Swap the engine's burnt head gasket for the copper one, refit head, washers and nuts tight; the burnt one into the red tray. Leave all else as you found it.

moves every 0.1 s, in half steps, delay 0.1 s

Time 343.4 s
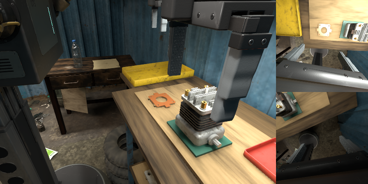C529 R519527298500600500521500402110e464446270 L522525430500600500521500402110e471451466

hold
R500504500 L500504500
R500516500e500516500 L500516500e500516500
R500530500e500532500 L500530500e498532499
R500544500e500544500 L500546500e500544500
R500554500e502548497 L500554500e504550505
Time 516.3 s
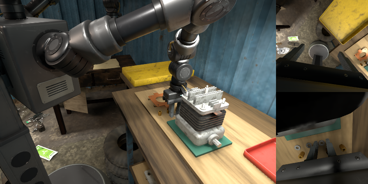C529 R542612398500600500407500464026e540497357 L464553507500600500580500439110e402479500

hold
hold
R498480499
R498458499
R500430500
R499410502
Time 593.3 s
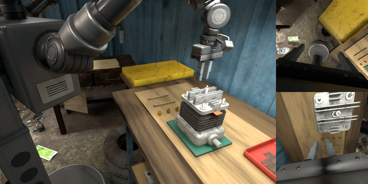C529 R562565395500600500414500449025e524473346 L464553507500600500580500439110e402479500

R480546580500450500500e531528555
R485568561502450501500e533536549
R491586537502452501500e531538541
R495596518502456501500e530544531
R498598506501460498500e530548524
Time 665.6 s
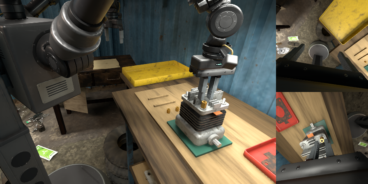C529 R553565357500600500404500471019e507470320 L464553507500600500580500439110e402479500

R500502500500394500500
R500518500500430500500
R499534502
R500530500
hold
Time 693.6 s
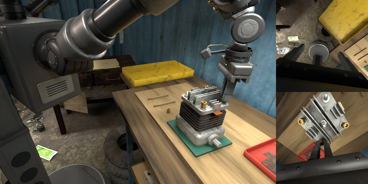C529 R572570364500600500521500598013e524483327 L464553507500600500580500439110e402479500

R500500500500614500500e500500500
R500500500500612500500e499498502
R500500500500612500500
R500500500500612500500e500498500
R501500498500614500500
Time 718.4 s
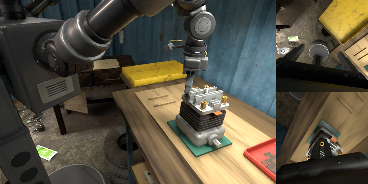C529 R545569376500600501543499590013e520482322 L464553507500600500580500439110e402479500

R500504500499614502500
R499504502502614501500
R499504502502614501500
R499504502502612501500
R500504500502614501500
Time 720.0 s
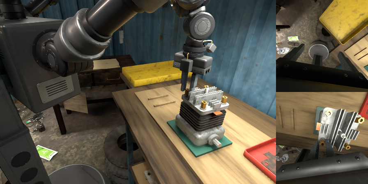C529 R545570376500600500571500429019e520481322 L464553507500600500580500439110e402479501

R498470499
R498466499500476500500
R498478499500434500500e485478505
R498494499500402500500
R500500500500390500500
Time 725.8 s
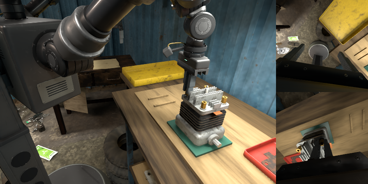C529 R545569376500600500484500599013e518477324 L464553507500600500580500439110e402479501

R500500500500612500500
R500500500500612500500
R500500500502612501500
R500500500502612501500
R500500500500612500500
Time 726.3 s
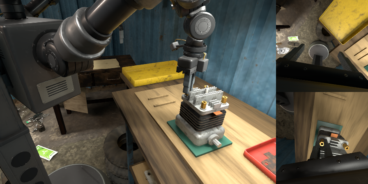C529 R545570376500600500575500566013e519480323 L464553507500600500580500439110e402479501

R500500500500612500500
R500500500500614500500
R500500500502612501500
R500500500502612501500
R500500500500606500510
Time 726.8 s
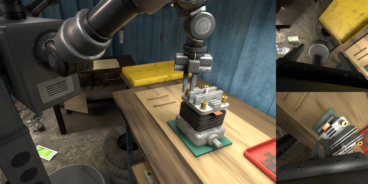C529 R545570376500600500596500472013e520482322 L464553507500600500580500439110e402479501

R500500500500570500506
hold
hold
R500498500500500500500
R500482500
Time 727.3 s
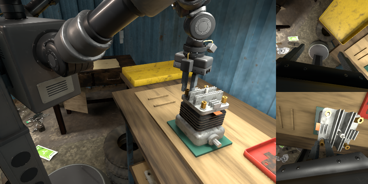C529 R545570376500600500571500429019e521483321 L464553507500600500580500439110e402479501

R498468499500492500500
R498472499500454500500
R498488499500414500500
R500498500500392500500
R500500500500388500500
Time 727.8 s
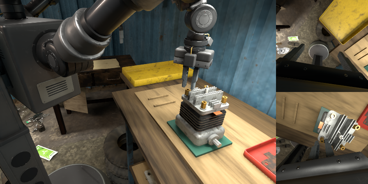C529 R545565376500600500589500454019e518480322 L464553507500600500580500439110e402479501

R500500500498388499500e491486506
R498500499498388499500
R497498501500386500500
R500500500500386500500
R500500500501388498500
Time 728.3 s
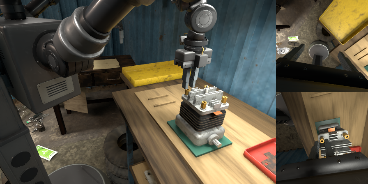C529 R545565376500600500587500550019e517477323 L464553507500600500580500439110e402479500

R500500500501388498500
R500498500500386500500
R500500500498388499500
R500500500500386500500
R500500500500386500500
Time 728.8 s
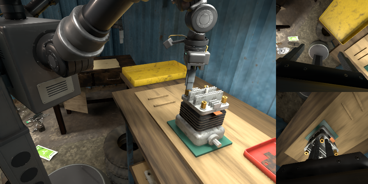C529 R545565376500600500505500600019e516475324 L464553507500600500580500439110e402479500

R500498500500386500500
R498500499501388498500
R497500501501388498500e492486505
R500500500500388500500
R500498500500388500500
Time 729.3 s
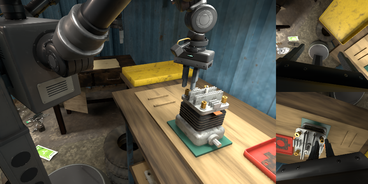C529 R545565376500600501418500557019e514473325 L464553507500600500580500439110e402479500

R500500500500388500500
R500500500500388500500
R500500500500386500500
R500498500500386500500
R499498502501388498500
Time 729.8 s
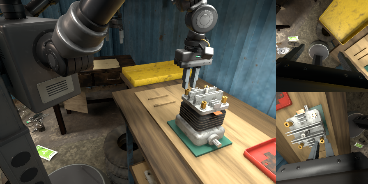C529 R545565376500600500408500461019e513470327 L464553507500600500580500439110e402479501

R499500502501388498500
R498502499500396500500
R498518499500434500500
R500530500500474500500
R500526500
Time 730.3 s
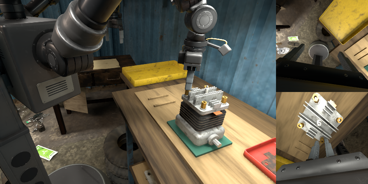C529 R545566376500600501472501404019e513469328 L464553507500600500580500439110e402479501

hold
hold
R500498500500500500481
R500498500
hold
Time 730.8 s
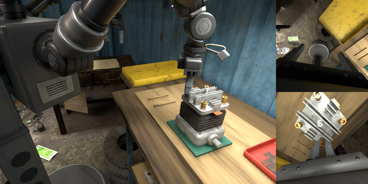C529 R545570376500600501474501403018e515471328 L464553507500600500580500439110e402479501

hold
hold
hold
R500500500500544500500
R500500500500590500500
R500500500500610500500
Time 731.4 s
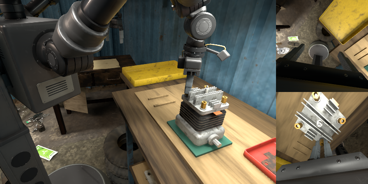C529 R545570376500600501464500407013e515471328 L464553507500600500580500439110e402479501

R500500500500612500500
R500500500500612500500
R500500500500614500500
R500500500500614500500
R500500500500612500500
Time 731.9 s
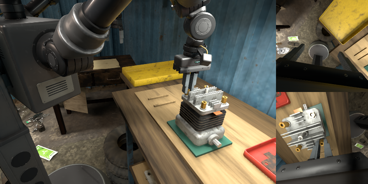C529 R545570376500600500402500480013e516474326 L464553507500600500580500439110e402479501

R500500500500612500500e501504498
R500500500500612500500
R500500500502614501500
R500500500502612501500
R500500500500612500500
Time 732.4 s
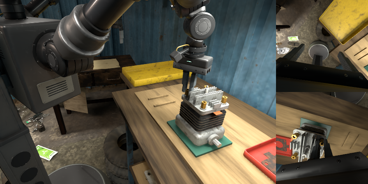C529 R545570376500600500431500572013e517475325 L464553507500600500580500439110e402479500

R500500500500614500500
R500500500500614500500
R500500500502612501500
R500500500502614501500
R500500500502612501500
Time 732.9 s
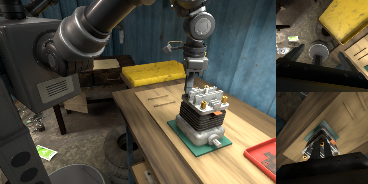C529 R545570376500600500524500597013e518478324 L464553507500600500580500439110e402479500

R500500500500612500500
R500500500500612500500
R500500500502614501500
R500500500502614501500
R500500500500614500500e503502499
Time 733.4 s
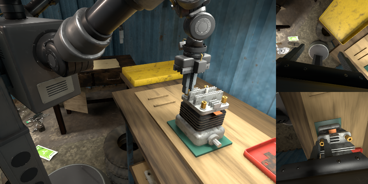C529 R545570376500600500595500532013e519480323 L464553507500600500580500439110e402479500

R500500500500612500500
R500500500502614501500
R500500500502606501510
R500500500500568500506
R500500500500526500500
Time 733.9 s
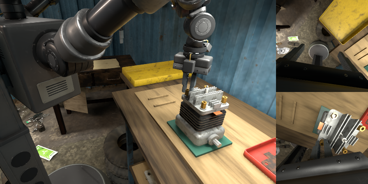C529 R545570376500600500578500438013e520482322 L464553507500600500580500439110e402479501

hold
R500496500
R500480500500500500500
R500466500500492500500
R498472499500456500500
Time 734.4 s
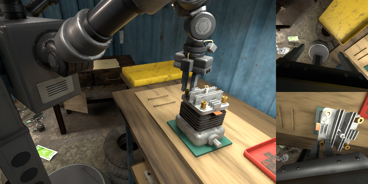C529 R545569376500600500571500429019e520481322 L464553507500600500580500439110e402479501

R498486499500414500500
R498498499500392500500
R500502500498388499500
R500502500498386499500
R500500500500386500500
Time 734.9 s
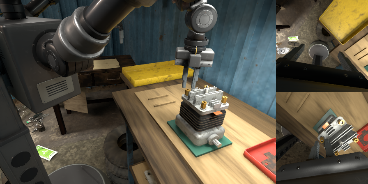C529 R545565376500600501600500491019e517478322 L464553507500600500579500439110e402479501

R498498499500388500500
R500498500500386500500
R500500500501386498500e490486508
R500500500501388498500
R499500502500388500500
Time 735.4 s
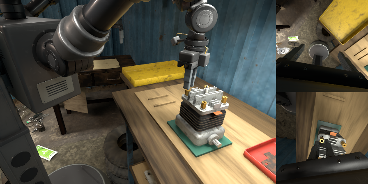C529 R545565376500600500560500580019e516475324 L464553507500600500580500439110e402479501

R499498502498388499500
R500500500500388500500
R498500499500388500500
R498500499501386498500
R500498500501388498500
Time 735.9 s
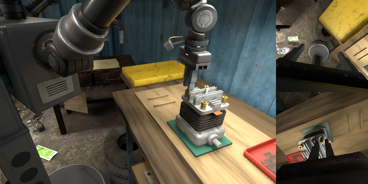C529 R545565376500600500465500594019e515473325 L464553507500600500580500439110e402479500

R500498500500386500500
R500500500500388500500
R500500500500388500500
R500500500500388500500
R500500500500386500500
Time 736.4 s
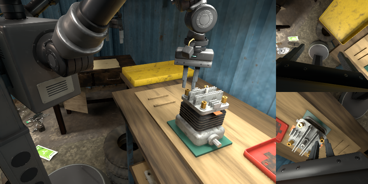C529 R545565376500600500402500521019e513471326 L464553507500600500580500439110e402479500

R499498502500388500500
R500498500500388500500
R498500499500388500500
R498500499501386498500
R500502500501394498500
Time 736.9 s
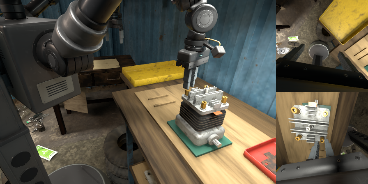C529 R545565376500600500430500428019e512469328 L464553507500600500580500439110e402479501

R500518500500432500500
R500532500
R500528500500496500500
hold
hold
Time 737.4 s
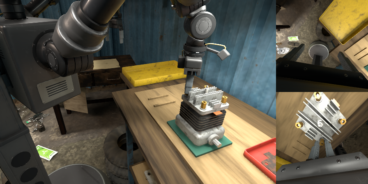C529 R545570376500600500474500403019e514470329 L464553507500600500580500439110e402479500

R498498499500500500481
hold
hold
R500500500
hold
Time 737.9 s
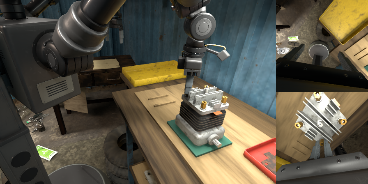C529 R545570376500600501474501403013e514471328 L464553507500600500580500439110e402479500

hold
R500500500500544500500
R500500500500590500500e502500501
R500500500500612500500
R500500500500612500500
R500500500500612500500
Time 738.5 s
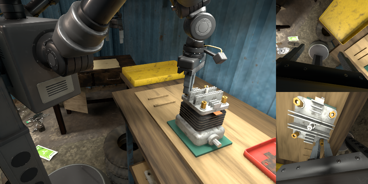C529 R545570376500600501431501428013e514471328 L464553507500600500580500439110e402479501

R500500500500612500500
R500500500500614500500
R500500500502614501500
R500500500502614501500
R500500500500614500500
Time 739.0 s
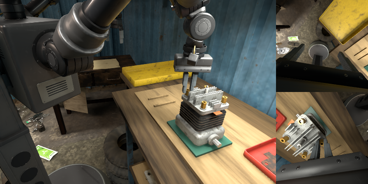C529 R545570376500600500402500520013e516473327 L464553507500600500580500439110e402479501

R500500500500614500500
R500500500500612500500
R500500500500614500500
R500500500502614501500
R500500500502612501500
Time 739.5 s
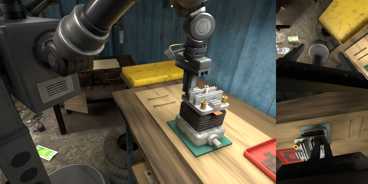C529 R545570376501600500465500594013e517476325 L464553507500600500580500439110e402479501

R500500500502610501500
R500500500500612500500
R500500500500614500500e501504498
R500500500502614501500
R500500500502614501500
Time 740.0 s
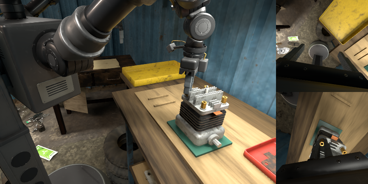C529 R545570376500600500560500580013e518478324 L464553507500600500580500439110e402479501

R500500500502612501500
R500500500500614500500
R500500500500614500500
R500500500502614501500
R500500500502612501500
